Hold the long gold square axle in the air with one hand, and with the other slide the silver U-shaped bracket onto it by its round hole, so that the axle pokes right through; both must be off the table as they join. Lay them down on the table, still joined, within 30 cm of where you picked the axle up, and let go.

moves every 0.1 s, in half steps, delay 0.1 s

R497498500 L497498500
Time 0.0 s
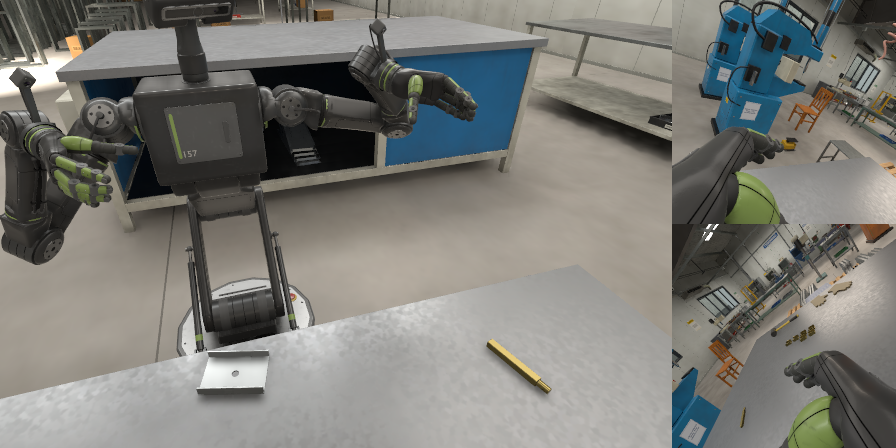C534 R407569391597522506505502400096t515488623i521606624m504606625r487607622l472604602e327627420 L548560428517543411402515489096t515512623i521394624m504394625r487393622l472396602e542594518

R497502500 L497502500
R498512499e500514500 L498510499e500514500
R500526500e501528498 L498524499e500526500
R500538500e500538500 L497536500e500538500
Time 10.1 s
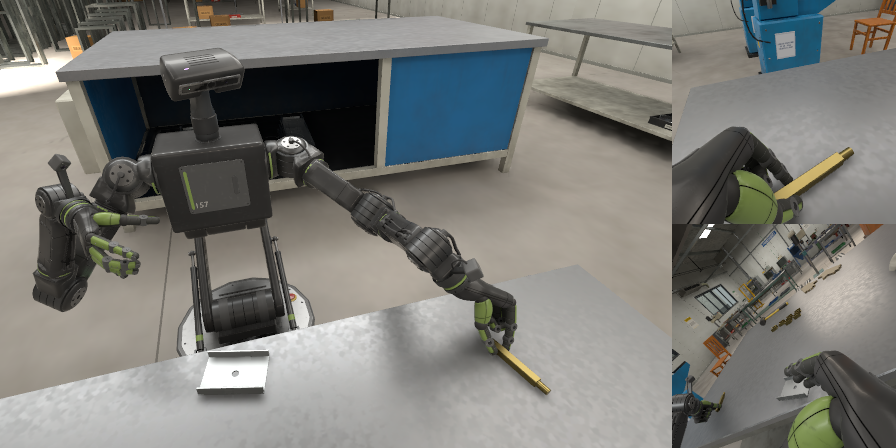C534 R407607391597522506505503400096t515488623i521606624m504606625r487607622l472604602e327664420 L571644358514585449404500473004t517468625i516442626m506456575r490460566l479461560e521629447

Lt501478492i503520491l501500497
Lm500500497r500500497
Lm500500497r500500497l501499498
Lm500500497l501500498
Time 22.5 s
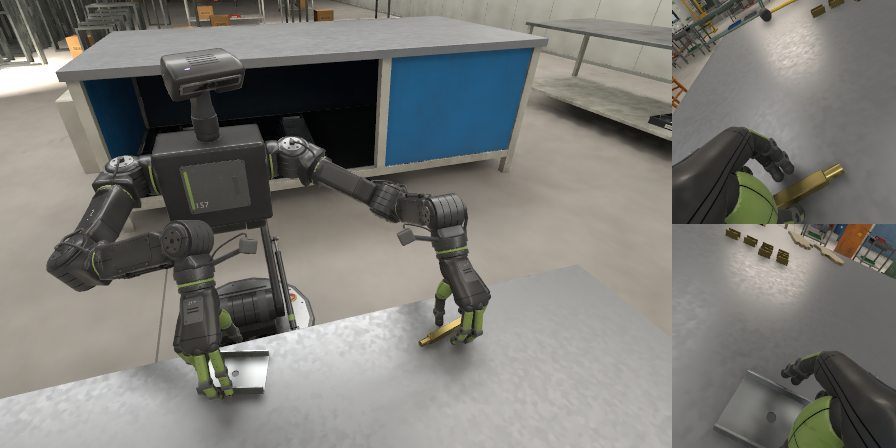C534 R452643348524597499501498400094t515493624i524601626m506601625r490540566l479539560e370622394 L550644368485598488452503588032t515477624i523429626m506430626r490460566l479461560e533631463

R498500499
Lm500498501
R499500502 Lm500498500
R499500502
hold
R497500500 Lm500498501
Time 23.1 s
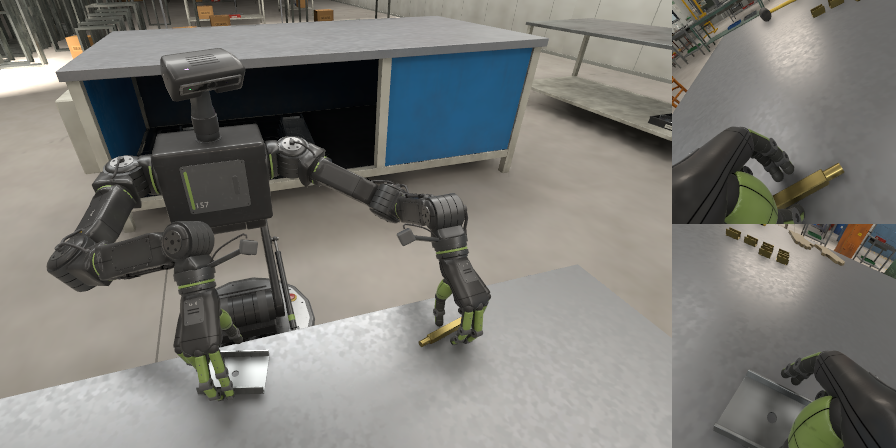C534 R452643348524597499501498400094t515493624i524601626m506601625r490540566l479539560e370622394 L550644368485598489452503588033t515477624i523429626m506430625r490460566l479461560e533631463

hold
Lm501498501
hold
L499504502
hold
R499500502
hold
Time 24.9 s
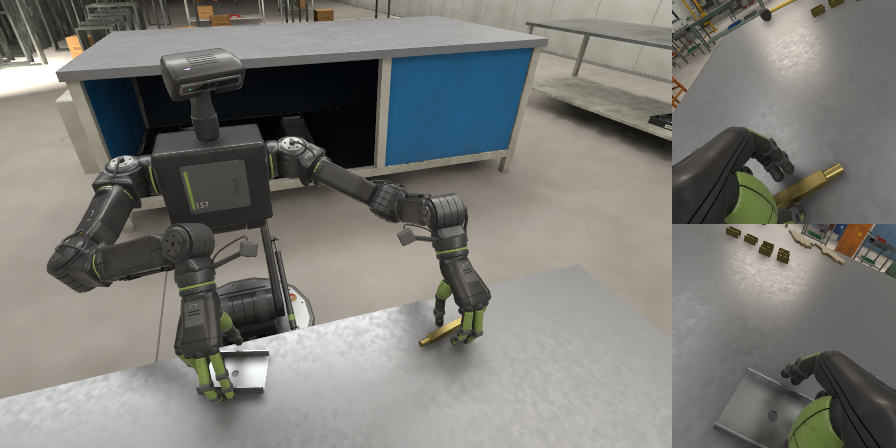C534 R452644348524597499501498400094t515493624i524601626m506601625r490540566l479539560e370623394 L550644368485598489452503588032t515477624i523429626m506430625r490460566l479461560e533631462

R499500502
R499500502
Lm500497501
hold
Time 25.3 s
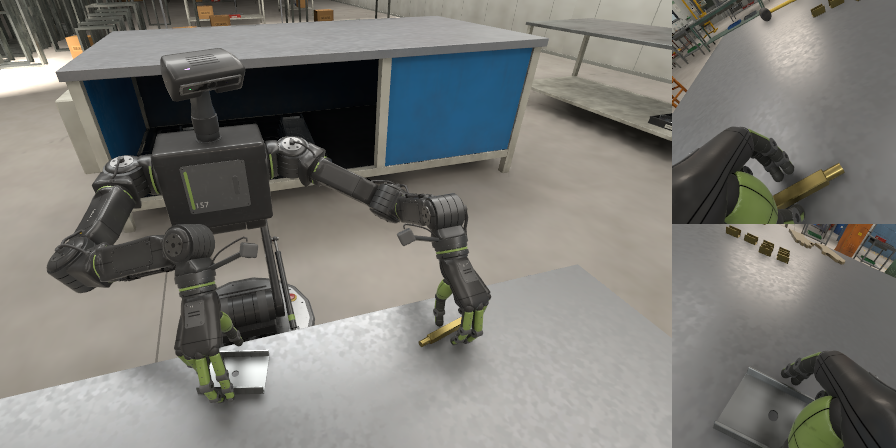C534 R452645348524597499501498400094t515493624i524601626m506601625r490540566l479539560e370623394 L550644368485598489452503588033t515477624i523429626m506430625r490460566l479461560e533631463

hold
R497500500
R497504500
R499506502
R500504500
R500504500
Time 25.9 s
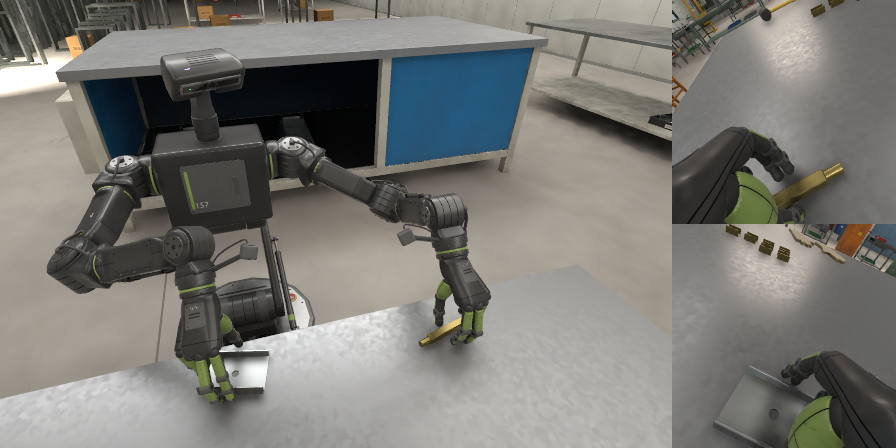C534 R452645348524597499501498400094t515493624i524601626m506601625r490540566l479539560e370624394 L550644368485598489452503588033t515477624i523429626m506430625r490460566l479461560e533631463

R499506502
hold
R497498500 L499498502500500500500
hold
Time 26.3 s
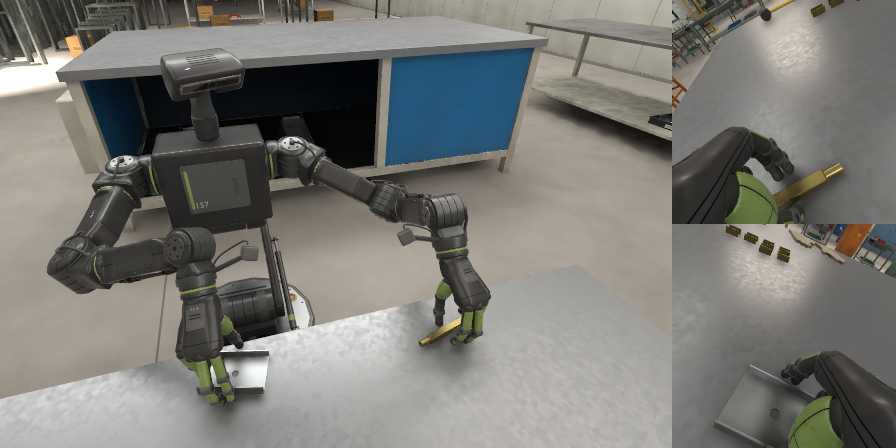C534 R452646348524597498501498400094t515493624i524601626m506602625r490540566l479539560e369624394 L550644368485598489452503588033t515477624i523429626m506429625r490460566l479461560e533631463

Rm501500500
R499498502 L497498500
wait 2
Rt500505500i500496500m500495500 Lt500495500i500506500m500505500
Lm500506500
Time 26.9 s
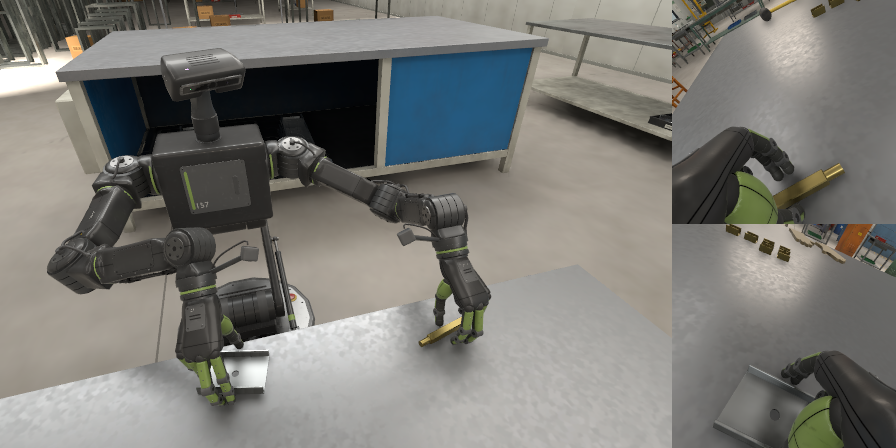C534 R452646347524597499501498400093t515493624i524601626m507601625r490540566l479539560e370624394 L550644368485598489452503588033t515477624i523430626m506429626r490460566l479461560e533631462

Rt500505500m499495500 Lt500495500i500506500
Rt500505500i500497499m499494500 Lt500495500i500506500m500506500
Rt500505500i500496500 Li500506500m500506500
Rt500505500i500496500m500494500 Lt500501500i500507500m500506500
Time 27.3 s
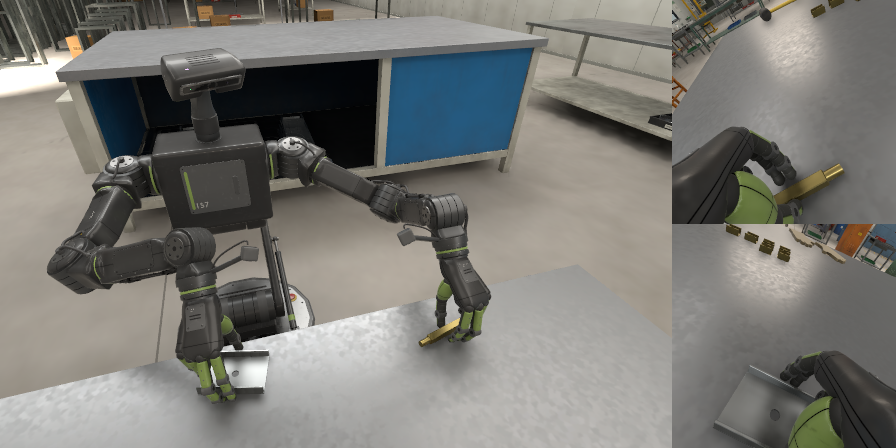C534 R452646347524597499501498400080t515500624i524595625m506595625r490540566l479539560e370624394 L550644368485598489452503588020t515471625i523438626m506436626r490460566l479461560e533631462

Rt500505500i500495500m500495500 Li500507500m500506500
Rt500505500m500495500 Li500507500m500506500
Rt499500500i500496500m500500501 Lt500501500i500504500m500505500
Rt500505500i500498500m500497500 Li500501499m500505500
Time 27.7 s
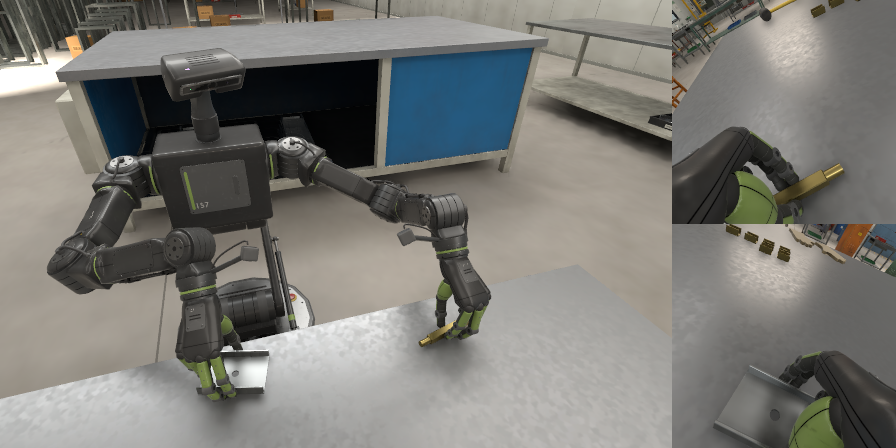C534 R452646347524597499501498400072t515504624i524591625m506591625r490540566l479539560e370624394 L550644368485598489452503588014t515473625i524444626m506442626r490460566l479461560e533631462

Rt500514500i499495501m500493500r500500498l500500497 Lm500505500
Rt501522499i499491500m500489499r500500497l501500497 Lt500491498i499506498m500502498r500500499l500500499
Rt501522499r500500497 Lt501483496i498510498m500504497r500500497l500500497
Ri500489500m500488499r500500497l501501497 Lt502477493i498512496m499507495
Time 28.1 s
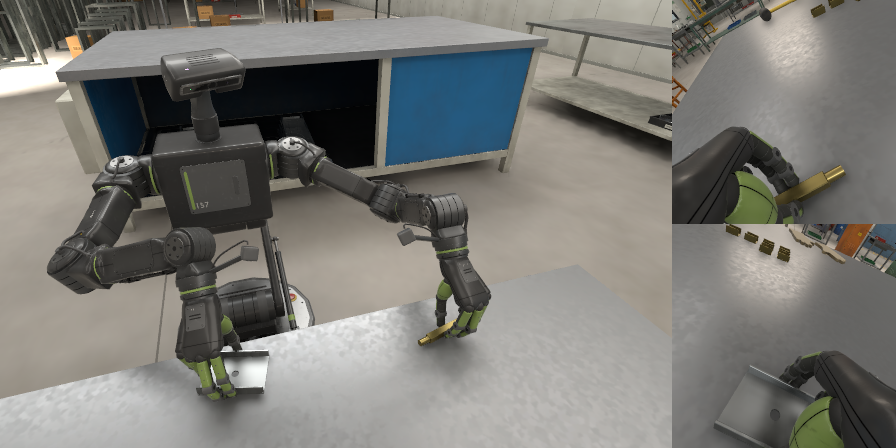C534 R452646347524597499501498400070t515505624i523590625m506591625r490540564l479539557e370624394 L550644368485598489452503588011t515472624i523447626m506446625r490460566l479461559e533631462

Rr500500497 Lr500500497
Rr500500497l500500498 L499498502t502480494i497512495m499509496r500500497l501500498
Rt502521499r500500497l500500498 Lt502485496i497510497m500507498l501500498
Lr500500497l501500498
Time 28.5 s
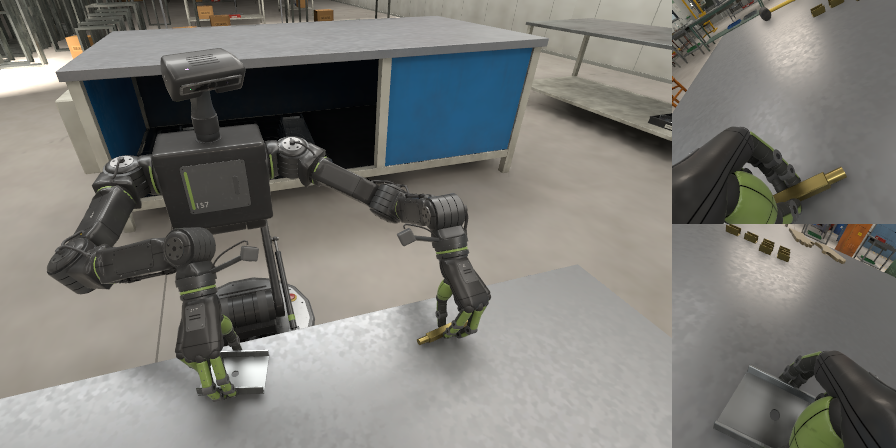C534 R452646347524597499501498400070t515505624i524590625m507590625r490540561l479540555e370624394 L550644368485598489452503588009t515471624i524448626m506446625r490460562l479461556e533631462

Rr500501497l500501498 Lt502482495i497511496m499507497r500500497l500500498
Lt502479494m499508496l500500498
Lt503477492i497511495m499508495r500499497l500500498
R497498503r500501499l500501498 Ll500499498
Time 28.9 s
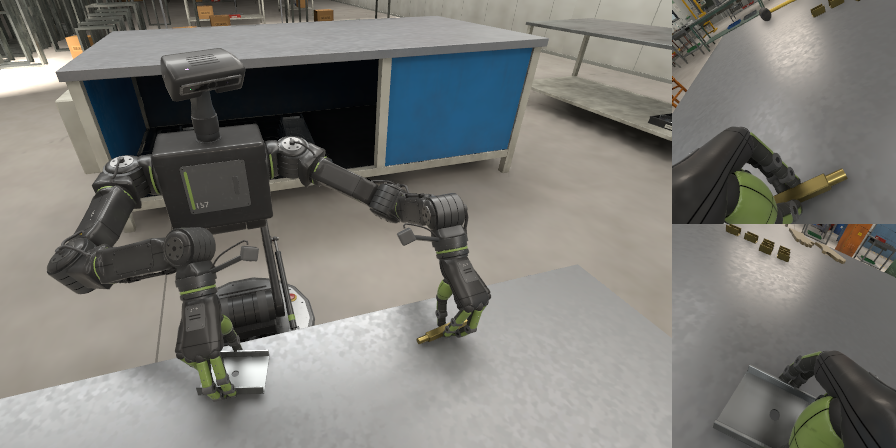C534 R452646347524597499501498400070t515505625i524590625m507590625r490540558l479541552e370624394 L550644368485598489452503588009t514471625i524449626m506447625r490460559l479460553e533631463

Lt503479493m499507496
Lt503483495i497510496m500506497r499499499l500499499
Rr499501499 Ll500499499
Lt503484495r500499499
R497496500 Lr500499499l500499499
R499484502 L497490500t502484496r500498499
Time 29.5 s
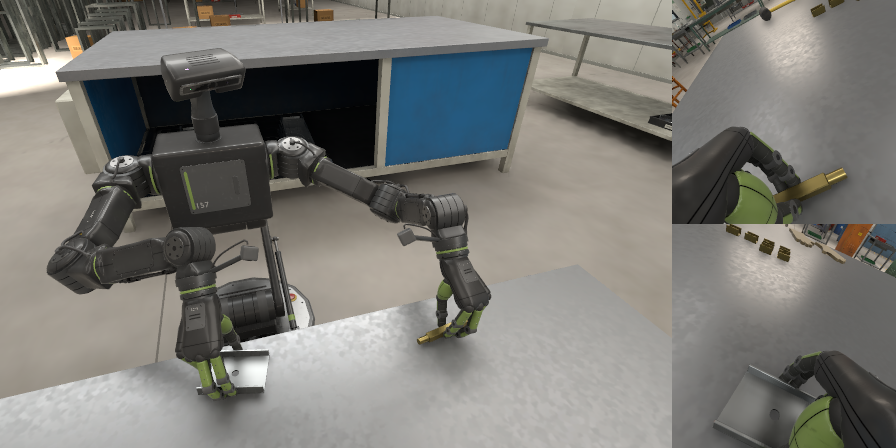C534 R452646348524597499501498400070t516505625i524590625m507590625r490542556l478542551e369624394 L550644368485598489452503588009t515471624i524448626m507446625r490459557l478459551e533631463

R500466500498500499500 L497478500
R507444501498498493500 L494466500t503483495
R513432503500496484500 L493458502499500502500t503483495
R529436503501496472500 L487452500496502505500t503482495
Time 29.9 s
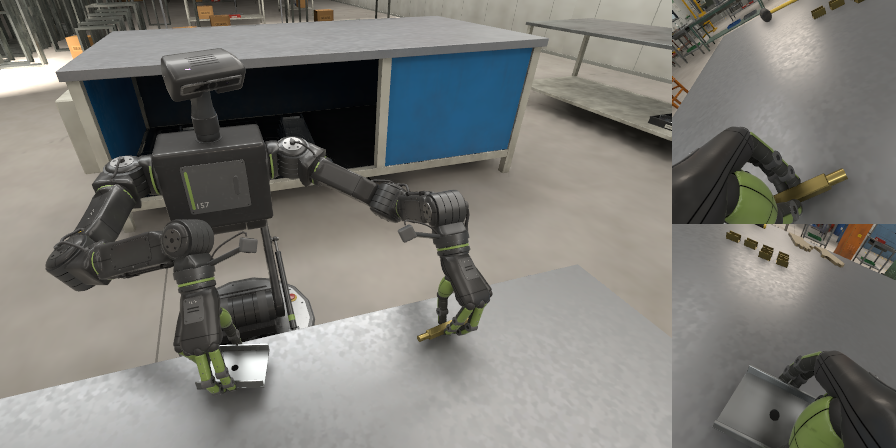C534 R453640347526597498502498400070t516505625i524590625m507590625r490542556l478542551e370621393 L550641368485598489452503588009t515471625i524448626m507446625r490457556l478458551e533629462

R544450501500494457500 L480448499495504509500t503480494i497511495m499507497
R554466502500492450500 L466450494493508515500t504479493i496512495m498508496
R552476500500492448500 L452454491490510521500t504478493i496513495
R554478502500492448500e493538505 L445464490489512525500
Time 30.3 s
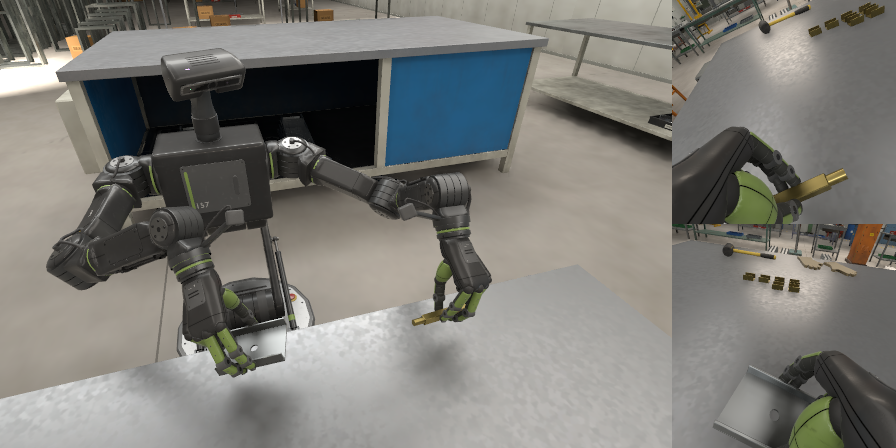C534 R463629347552586501506497400070t515505625i524590625m507590625r490542556l478542551e370622394 L545631367478597486455503589009t515471624i524448626m507446625r490457556l478458551e532625459

R554480502500492448500e500538506 L440472490488512529500i497514494m500508496
R555480500500492448500e509540508 L441478492488512526500
R557484499499494449500e515532507 L447480491489510525500
R554492502498494453500e521534510 L455480491490508521500
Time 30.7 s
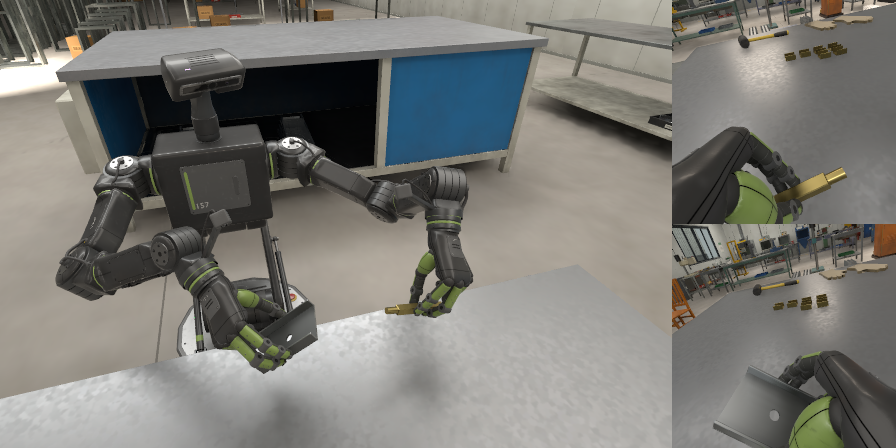C534 R477624348580559506511495401070t515505625i524590625m507590625r490542556l478542551e371630395 L532625365458589481463502593009t515471624i524448626m506447625r490457556l478458551e530627457

R552506507500494460500 L464484493493508518500
R542514510500496469500 L474488496495506512500
R529514509500498482500 L480492499496504507500
R513508506499500492500 L486494501
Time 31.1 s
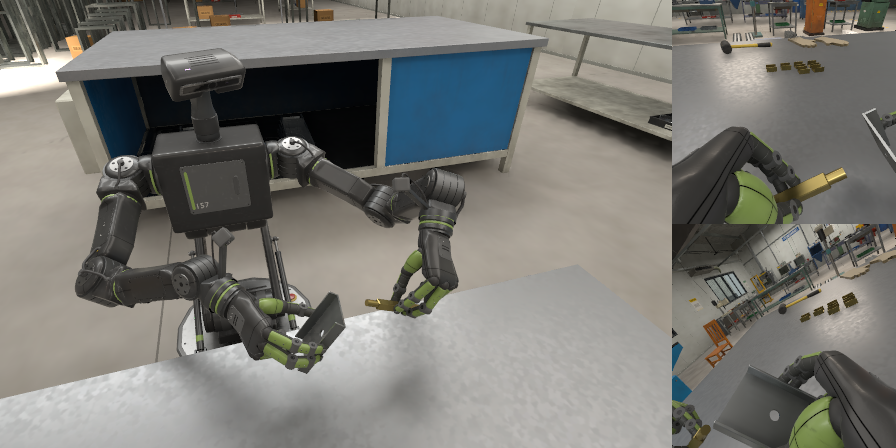C534 R489625349594533509513491401070t515505625i524590625m507590625r490542556l478542551e376639398 L524622363446581479468503595009t515471624i524448626m506447625r490457556l478458551e529629456

L494496500499500502500
L499496502
hold
hold
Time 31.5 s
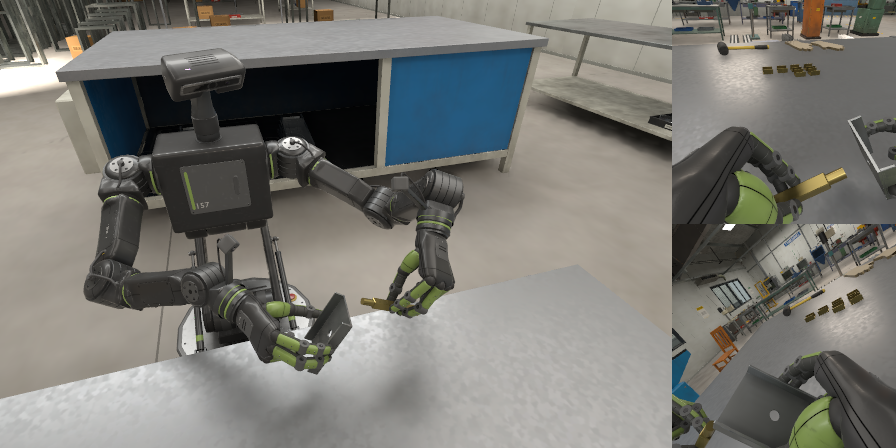C534 R491626349595530509513490401070t515505625i524590625m507590625r490542556l478542551e377641399 L523621363444580478468503595009t515471624i524448626m506447625r490457556l478458551e528630455

hold
hold
R496496502
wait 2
R505490510
R514480520501502498500
R525466532500504497500
R534460540500506497500
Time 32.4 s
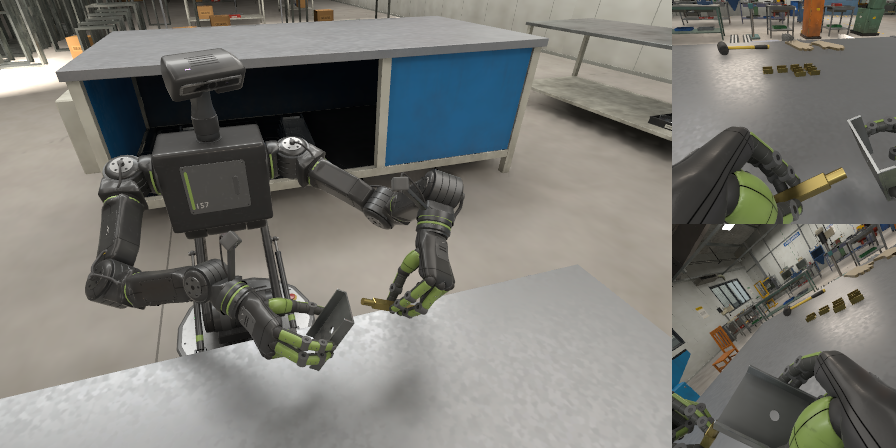C534 R493624351595530509512490401070t515505625i524590625m507590625r490542556l478542551e379641399 L523621363444580479468503595009t515471624i524448626m506447625r490457556l478458551e529630456

R537460540501506498500t503522499m499489499r500501500
R535470533500504500500e537480506 Lt505478493i496514494m499507497
R526484519e523480501
R516496509500502500500e513486500
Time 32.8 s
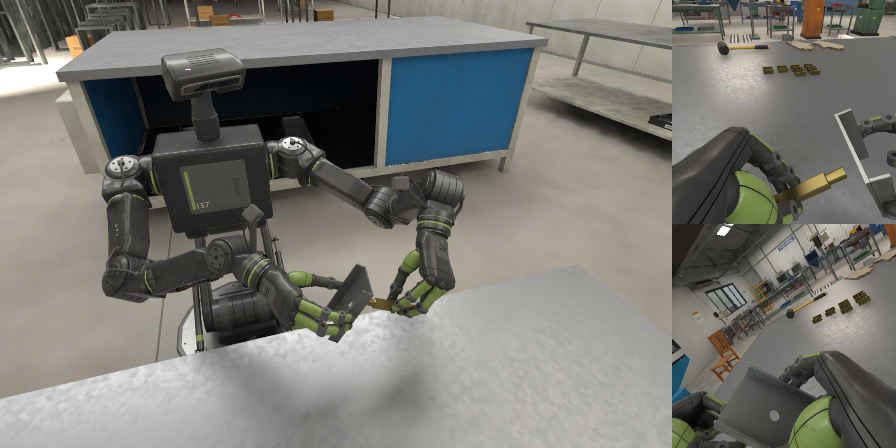C534 R501617359596529505509490401070t516505625i524590625m506590625r490542556l478542551e387639401 L523621363444580478468503595009t515471624i524448626m506447625r490457556l478458551e529630456

R507498504e507492501
hold
R497498500
hold
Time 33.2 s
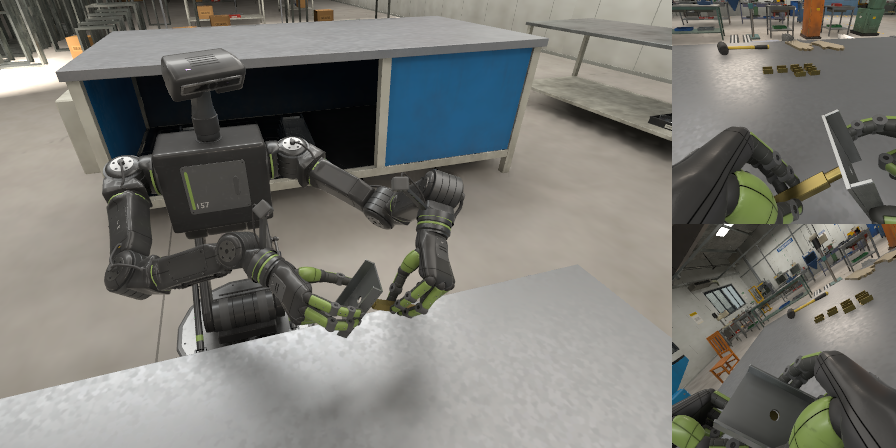C534 R504617360596529505508490401070t516505625i524590625m506590625r490543556l478542551e389637401 L523621363444580479468503595009t516471624i523448626m506447625r490457556l478458551e528630455

hold
R499496502
Re498488496
R502496501t501522498
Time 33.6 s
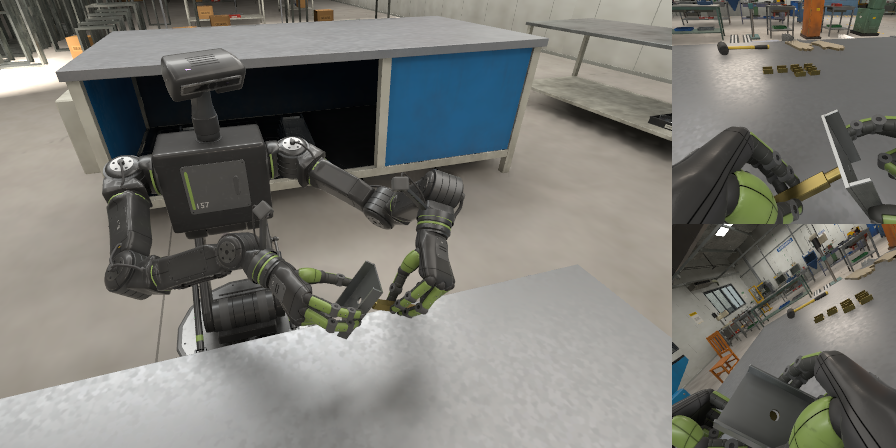C534 R504617360596529505508491401070t516505625i524590625m506590625r490543556l478542551e389637401 L523621363444580478468503595009t516471624i523448626m506447625r490457556l478458551e529630455

R501498498e498486496
R501500498e498486496
R500500497e498486496
R500500497e500488497
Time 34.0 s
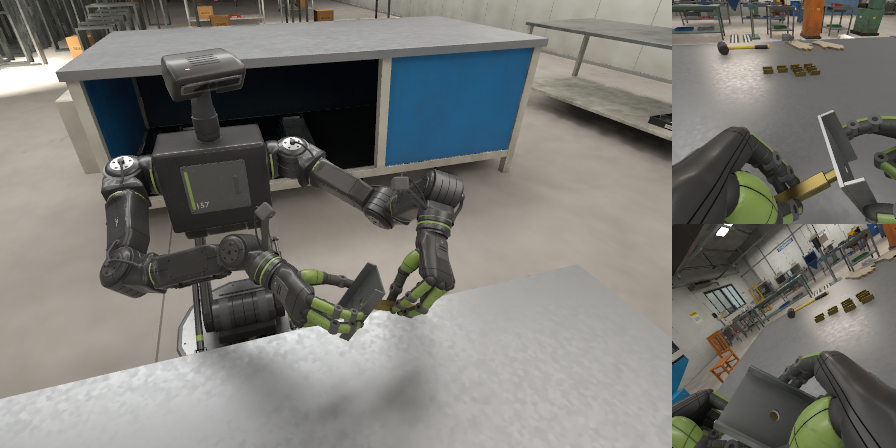C534 R505618359596529505508491401069t515505624i524590625m506590625r490543556l478542551e388634400 L523621363444580478468503595009t516471625i523448626m506447625r490457556l478458551e529630456

R501500498e500488497
R503500500501496498500e500488497 Lt503478493i497516493m500506497
R504502501505490497500
R504500501507486495500
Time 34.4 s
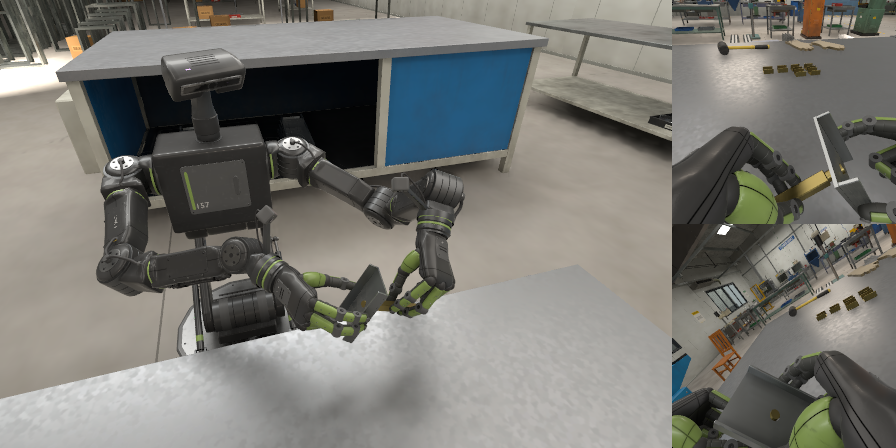C534 R506618359596528508510492401070t515505624i524590625m506590625r490543556l478542551e388631399 L523622363444580478468503595009t517472625i527449626m506448625r490457556l478458551e529630455

R506502500507482495500
R507502498507480495500
R506502500507482495500
R506502502507488495500 Lt500477493i491515493m499504498
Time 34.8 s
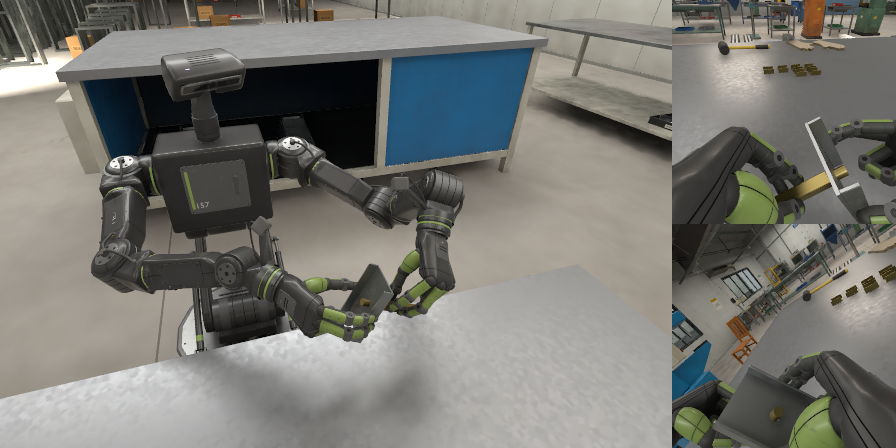C534 R508619359595524522523496403070t515505624i524589625m506589625r490543556l478542551e387628398 L523622363444580478468503595009t518472625i528449626m506448625r490457556l478458551e529630455

R506500502504494498500
R507500504501496498500
R496496502500500500500
R493496502
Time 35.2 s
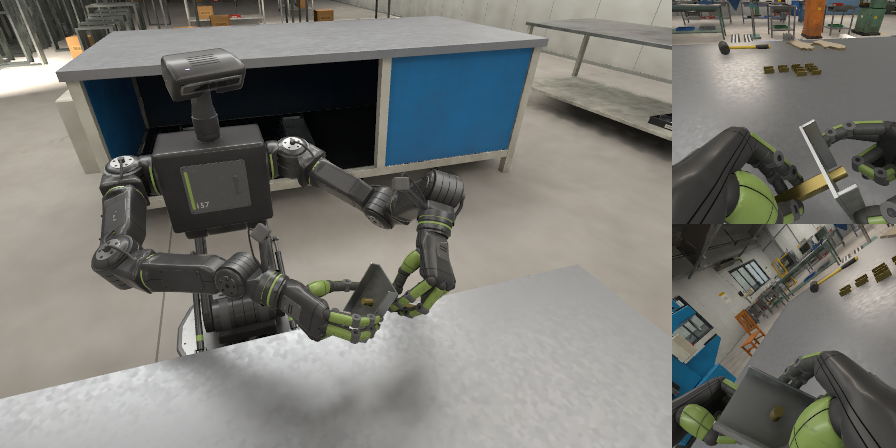C534 R509620359594522527528499404069t515504624i524589625m506589625r490543556l478542551e388625398 L523622363444580478468503595009t516472625i528450626m506447625r490457556l478458551e529630456

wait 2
Lt503477493i491516493m500505498
hold
R497498500 L499498502
R497506500500500497500 L497506503
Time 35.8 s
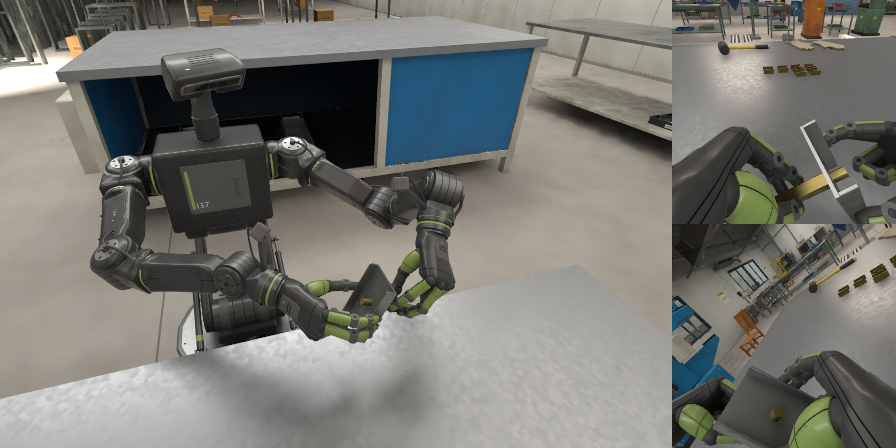C534 R509620359594522527528499404070t515504624i524589625m506589625r490543556l478542551e387625398 L523621363444580478468503595009t517472625i528450626m506447625r490457556l478458551e529630455

R499516502 L497514503501500498500
R499528502 L497526503500500497500
R497536500500500497500 L496534502
R497542500 L497540503500502497500
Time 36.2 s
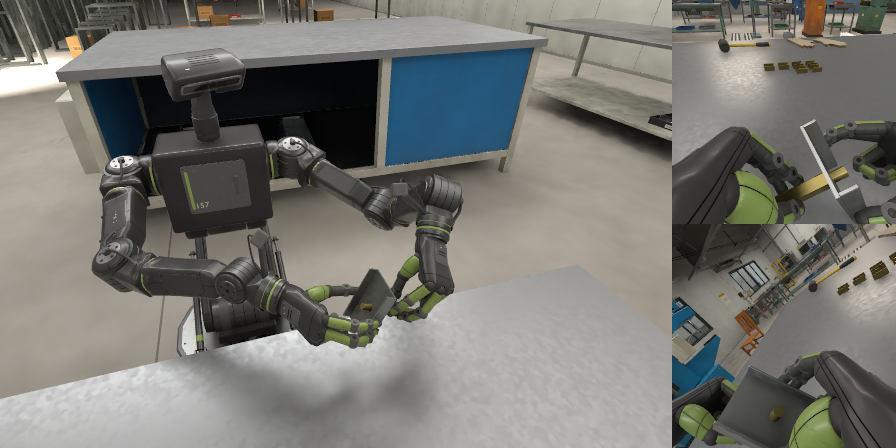C534 R509623359594521527528498404069t515504624i524589625m506589625r490543556l478542551e387628398 L523624363445580479467503595009t517472625i528450626m506447625r490457556l478458551e529632456

R497540500501500498500 L497538503
R499532502501500498500 L497528503500500497500
R499520502 L497518503
R497508503 L497506503
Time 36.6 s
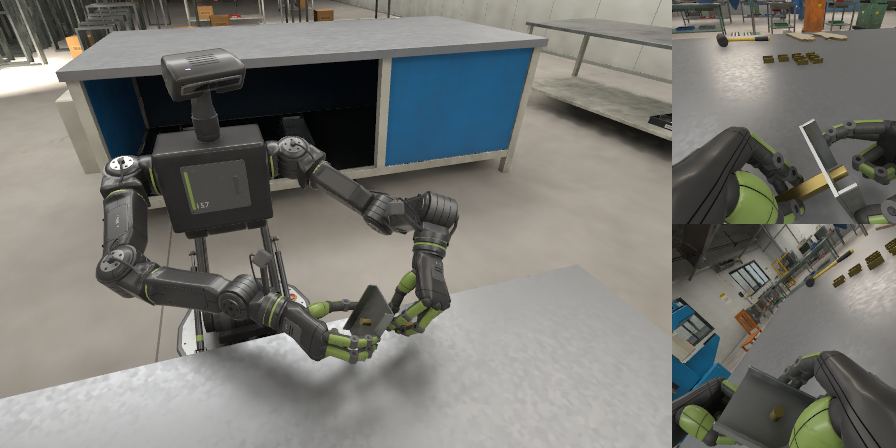C534 R509633359594520527528499404070t515504624i524589625m506589625r490543556l478542551e387633399 L523634362446581479468503595009t517472625i528450626m506447625r490457556l478458551e529637459

hold
hold
hold
R499498502 L497498503
R499502502 L497502503
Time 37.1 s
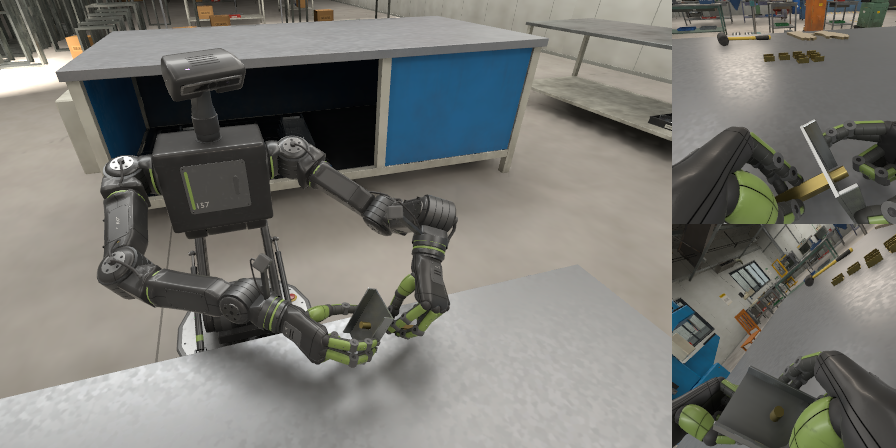C534 R509634359594520527528498404069t515504624i524589625m506589625r490543556l478542551e387634400 L523635362446581478467503594009t517472625i528450626m506447625r490457556l478458551e529638459

R499506502 L497506503
R499508502 L497506503
R497506503 L497506503
R497506503 L497506503
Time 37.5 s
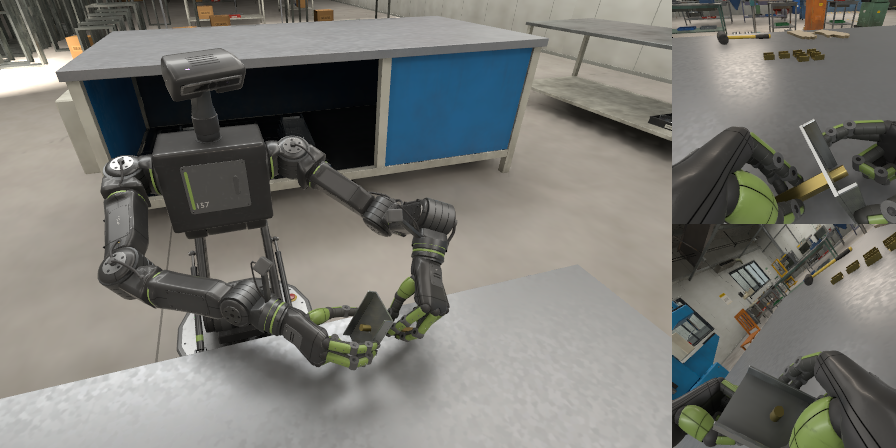C534 R509636359594520527528499404070t515504624i524589625m506589625r490543556l478542551e387634400 L523637362446581478467503594009t517472625i528450626m506447625r490457556l478458551e529639460

R497506500 L497506503
R499508502 L497506503
R499508502 L497508503501502498500
R499496502 L499496502500500500500
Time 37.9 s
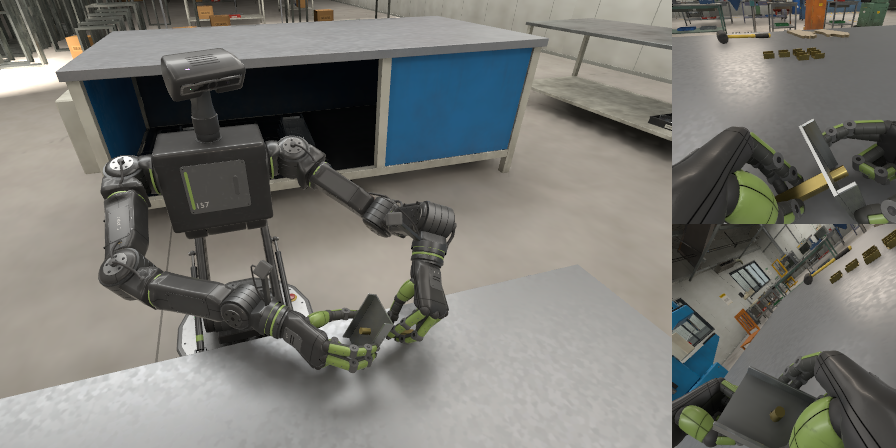C534 R509637359594520527528498404070t516504624i524589625m506589625r490543556l478542551e387635400 L523639362446581478467504594009t517472625i528449626m506447625r490457556l478458551e529640460

L497494500500500500500
hold
hold
hold
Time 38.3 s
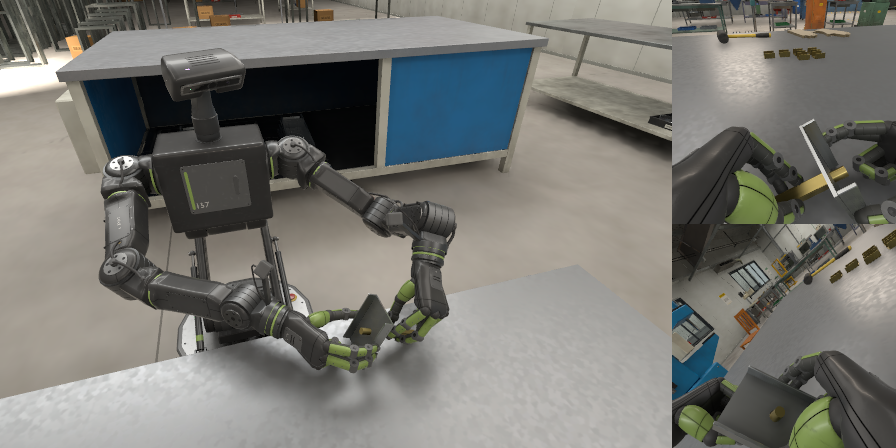C534 R509637359594520527528499404069t516504624i524589625m506589625r490543556l478542551e387635400 L523639362446581478467503594009t517472625i528449626m506447625r490457556l478458551e529640460

hold
Rt500513500i499495500m500495499 L496496505500502500500t501487497i494510496m500503499
Rt500501500i500499500m500499500 L495496503t500499500i499501500m500501500
Rt500498500i500502500m500502500 Lt500502500i500498501m500498500
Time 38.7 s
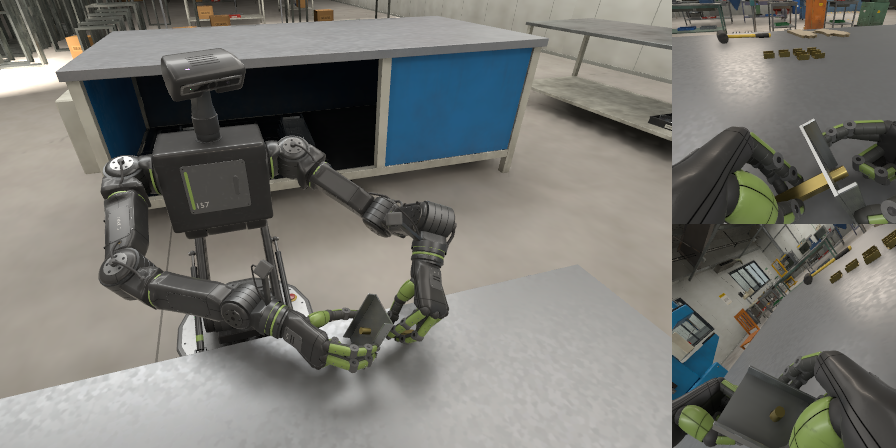C534 R509637359594520527528499404070t515504624i524589625m506589625r490543556l478542551e387635400 L523638362446581479468503595009t517472625i528449626m506447625r490457556l478458551e529640460

Rt500497500i500504500m500504500 Lt500504500i501496501m500496500
Rt500492500i500510500m500510500r500499502l500499501 L496498505t500507499i500489499m500488499r500501502l500501501
Rt501485498i500511500m500514500l500498504 L496498507t499514499i498475498m500480500r500502504l500502504
R497498503t500489499r500498506l501498506 L499498510t499508499i498480498r500503505l501503504
